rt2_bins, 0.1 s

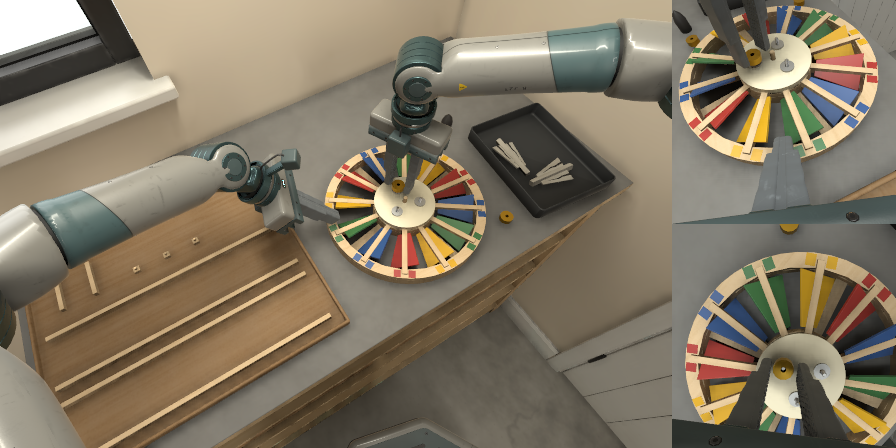R 661 -105 928, 0 0 -100, -77 -64 -1, 32. L 639 43 904, -3 -62 -79, -100 5 0, 0. Base. Camera 248 128 1549, 50 -12 -86, -28 -96 -3

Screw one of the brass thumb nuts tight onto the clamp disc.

0 128 128 128 129 128 172 191 128 128 128 128 128 128 255 128 128 128
